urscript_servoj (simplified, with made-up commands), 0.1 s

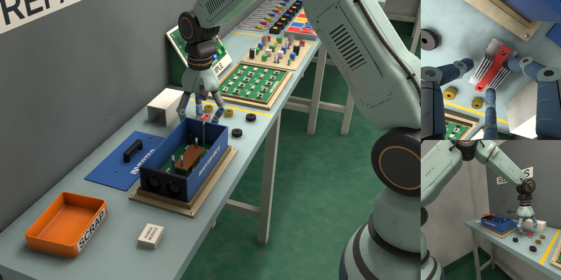R joints 25 26 93 6 51 -28, 460 -215 27, -1 0 -100, 100 -1 -1, 59, tips 0 -37 146, 32 19 146, -33 18 146. Torso joints 148. Base. Camera 48 700 613, 33 -77 -54, -92 -39 0
servoj([0.4280, 0.4597, 1.6236, 0.1058, 0.8883, -0.4816])
rq_move(150)
set_thumb([0.000, -0.037, 0.146])
set_index([0.032, 0.019, 0.146])
set_middle([-0.033, 0.018, 0.146])
set_torso([0.148])
set_base([0.000, 0.000, 0.0000])

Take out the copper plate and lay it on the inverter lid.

servoj([0.4284, 0.4573, 1.6221, 0.1055, 0.8921, -0.4813])
rq_move(148)
set_thumb([0.000, -0.038, 0.147])
set_index([0.032, 0.019, 0.147])
set_middle([-0.033, 0.019, 0.147])
